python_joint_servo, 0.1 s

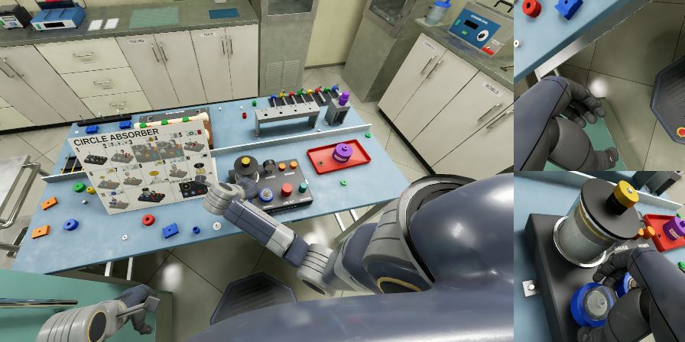R joints -34 11 -6 88 -36 -98 85, 422 -78 73, -1 0 -100, 62 -78 -1, 58, tips 15 10 124, 24 83 125, 6 82 125, -10 42 57, -22 42 52. L joints -26 -51 26 133 19 -76 7, 157 253 93, -47 0 -88, -88 0 47, 40, tips 15 -19 124, 21 -74 125, 4 -74 126, -12 -75 122, -27 -77 109. Torso joints 740. Base. Head -18 56. Camera 99 -20 738, 53 -17 -83, -31 -95 0
right.servo_j([-0.594, 0.200, -0.100, 1.536, -0.627, -1.715, 1.488])
right.gripper.move(0.058)
right.move_thumb(0.015, 0.010, 0.124)
right.move_index(0.024, 0.083, 0.125)
right.move_middle(0.006, 0.082, 0.125)
right.move_ring(-0.010, 0.042, 0.057)
right.move_little(-0.022, 0.042, 0.052)
left.servo_j([-0.448, -0.896, 0.462, 2.322, 0.338, -1.327, 0.120])
left.gripper.move(0.040)
left.move_thumb(0.015, -0.019, 0.124)
left.move_index(0.021, -0.074, 0.125)
left.move_middle(0.004, -0.074, 0.126)
left.move_ring(-0.012, -0.075, 0.122)
left.move_little(-0.027, -0.077, 0.109)
torso.move(0.740)
base.move(0.000, 0.000, 0.000)
head.move(-0.319, 0.983)

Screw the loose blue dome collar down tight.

right.servo_j([-0.518, 0.042, -0.104, 1.701, -0.553, -1.417, 1.051])
right.move_index(0.024, 0.082, 0.125)
right.move_middle(0.006, 0.083, 0.125)
right.move_ring(-0.010, 0.041, 0.062)
right.move_little(-0.021, 0.040, 0.056)
left.move_thumb(0.015, -0.019, 0.125)
left.move_index(0.021, -0.074, 0.126)
